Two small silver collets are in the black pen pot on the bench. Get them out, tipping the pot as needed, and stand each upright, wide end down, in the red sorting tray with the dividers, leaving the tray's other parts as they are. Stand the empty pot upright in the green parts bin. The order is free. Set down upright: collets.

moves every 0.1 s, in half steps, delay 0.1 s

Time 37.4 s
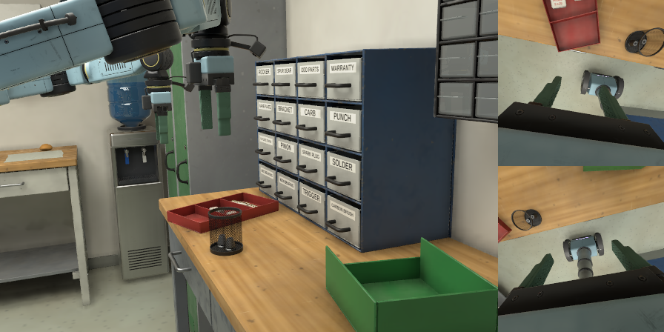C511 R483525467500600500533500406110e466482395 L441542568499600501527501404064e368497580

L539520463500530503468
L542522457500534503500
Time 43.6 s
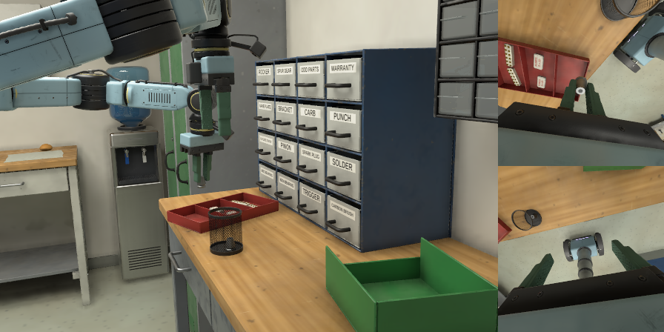C511 R483525467500600500533500406110e466482395 L464569569492599509425500434019e396507568

L461534591
L466554577
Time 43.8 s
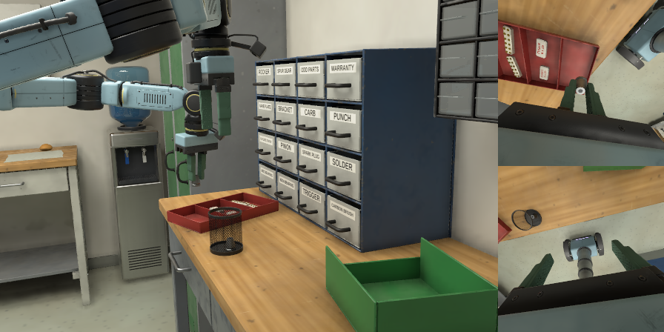C511 R483525467500600500533500406110e466482395 L460571579492599509425500434019e391507571

L478572551
L489574526
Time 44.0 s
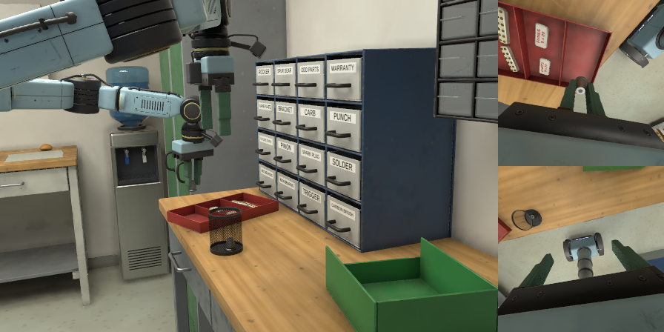C511 R483525467500600500533500406110e466482395 L456578587492599509425500434019e388509573

L497560508
L500540500
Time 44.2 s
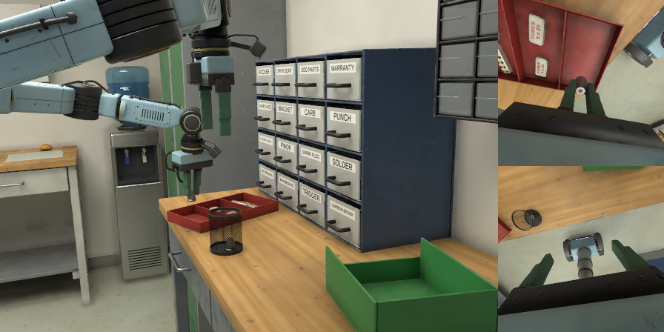C511 R483525467500600500533500406110e466482395 L455586589492599509425500434019e388513572

L501520499
hold
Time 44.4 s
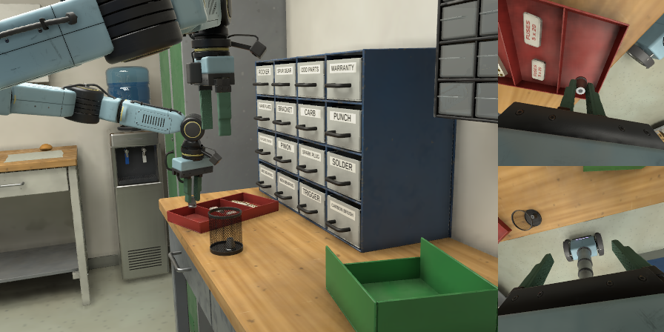C511 R483525467500600500533500406110e466482395 L455589589492599509425500434019e389515572

hold
hold
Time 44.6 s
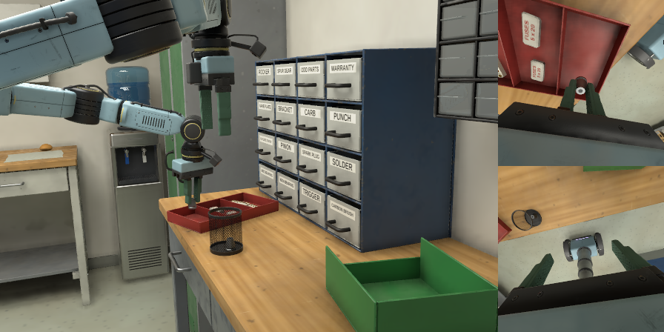C511 R483525467500600500533500406110e466482395 L455590589492599509425500434019e389516571

L500512500
L500526500
